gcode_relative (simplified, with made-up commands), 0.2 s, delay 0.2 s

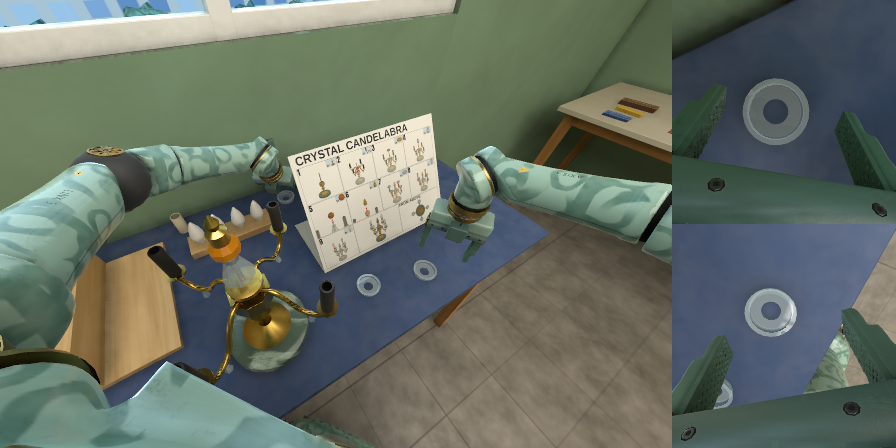R 559 -85 100, 0 0 -100, -10 -100 1, 87. L 669 402 47, 47 9 -88, 20 -98 1, 87. Base. Head 21 48. Camera 151 28 563, 63 24 -74, 36 -93 0

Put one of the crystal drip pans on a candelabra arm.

T1 G91 G1 X-1.0 Y2.8 Z-15.2 A0.1 B-0.3 C0.8 S87.1
